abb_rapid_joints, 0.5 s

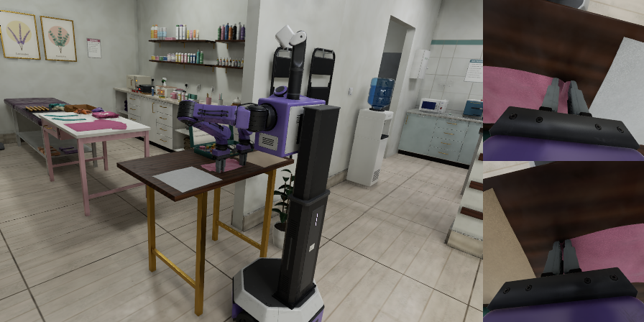R joints 105 21 50 112 -72 -62 102, 393 -65 13, 0 0 -100, 0 100 0, 9. L joints 94 41 60 119 -80 -76 102, 388 127 13, 1 0 -100, 0 100 0, 21. Torso joints 772. Base. Camera -735 1213 579, 63 -71 -31, -73 -68 7
T_ROB_R: MoveAbsJ [105.4,20.9,49.6,112.4,-72.2,-61.8,102.5], vmax, fine, tool0;
T_ROB_R: g_MoveTo 9.0;
T_ROB_L: MoveAbsJ [93.9,41.0,60.1,119.1,-80.2,-76.3,101.6], vmax, fine, tool0;
T_ROB_L: g_MoveTo 20.9;
Set_torso [772.4];
Set_base [0.0,0.0,0.0];

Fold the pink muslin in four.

T_ROB_R: MoveAbsJ [105.1,19.7,49.9,111.6,-71.8,-61.8,102.8], vmax, fine, tool0;
T_ROB_R: g_MoveTo 4.0;
T_ROB_L: MoveAbsJ [93.7,39.6,60.2,118.3,-80.1,-76.1,102.0], vmax, fine, tool0;
T_ROB_L: g_MoveTo 5.9;
Set_base [0.2,0.0,0.0];
